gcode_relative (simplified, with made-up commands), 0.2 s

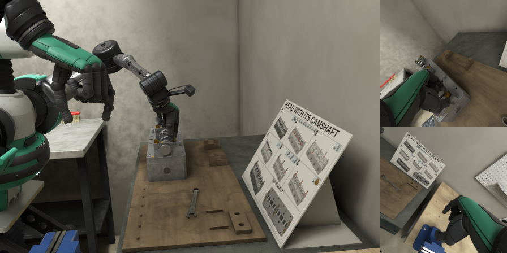R 348 -348 1214, 0 0 -100, 100 1 0, 30, tips 15 16 125, 15 78 126, 6 44 74, -10 40 66, -22 39 59. L 491 174 1014, 2 4 -100, -28 -96 -5, 8, tips 15 -31 124, 15 -64 125, 6 -43 74, -10 -41 66, -21 -39 60. Base. Camera 492 -945 1341, 5 97 -26, 100 -6 -5

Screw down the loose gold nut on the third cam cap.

T1 G91 G1 X0.0 Y0.0 Z0.0 A0.0 B0.0 C0.0 S30.4
T2 G91 G1 X0.3 Y0.2 Z0.5 A-0.2 B0.0 C0.2 S7.2
